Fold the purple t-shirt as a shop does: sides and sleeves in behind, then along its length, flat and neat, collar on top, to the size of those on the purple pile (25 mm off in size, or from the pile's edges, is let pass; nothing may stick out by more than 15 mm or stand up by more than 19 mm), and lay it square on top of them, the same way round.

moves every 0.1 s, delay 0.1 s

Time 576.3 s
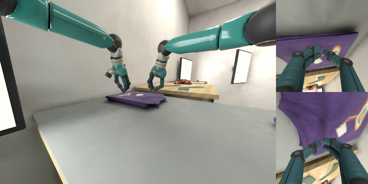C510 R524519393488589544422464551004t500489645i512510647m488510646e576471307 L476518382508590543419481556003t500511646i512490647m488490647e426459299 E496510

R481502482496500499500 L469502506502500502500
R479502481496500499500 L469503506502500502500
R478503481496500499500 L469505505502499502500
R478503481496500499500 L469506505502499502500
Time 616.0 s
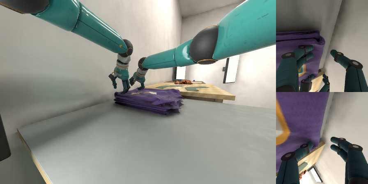C510 R495518427478560577422442523046t500468646i512531647m488531646e548480318 L471519386477583550420454539045t500532646i512469647m488469646e451463290 E486510

R500491499 L500491499
R501488499 L501488499
R502486498499500500500e506489502 L501487498500501500500
R503485496498500501500 L502485497499501500500
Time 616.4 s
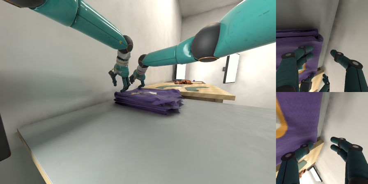C510 R496513426478560577422442523046t500468646i512531647m488531646e550477319 L471514386477583550420454539045t500532646i512469647m488469646e450460290 E486510

R505484494496500501500t500497500i500503500m500503500 L503484495498500499500t500504500i500497500m500497500
R509482491495499501500 L506482493498500499500
R512481488494499500500t500496500i500504500m500504500 L507482491497500499500t500504500i500496500m500496500
R514482485494499500500t500496500i500504500m500504500 L510483489497500498500t500504500i500496500m500496500
